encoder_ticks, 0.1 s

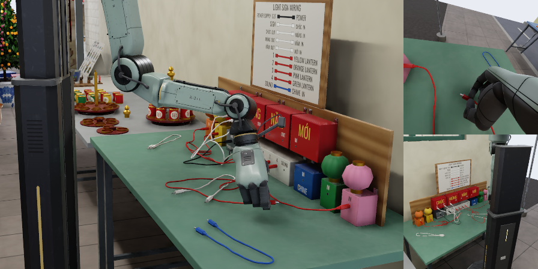R joints 27 4 82 -17 -67 82, 505 -245 35, 29 24 -93, -13 -95 -28, 0, tips 23 44 129, 26 66 131, 8 53 81, -13 50 72. Torso joints 834. Base. Camera 313 -1598 546, 1 97 -23, 100 -1 2
2350,2088,2976,1851,1281,2983,0,23,44,129,26,66,131,8,53,81,-13,50,72,834,0,0,2048

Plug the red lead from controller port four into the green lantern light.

2363,2117,2953,1913,1294,2850,1,24,57,122,27,52,122,8,53,80,-13,51,71,834,0,0,2048
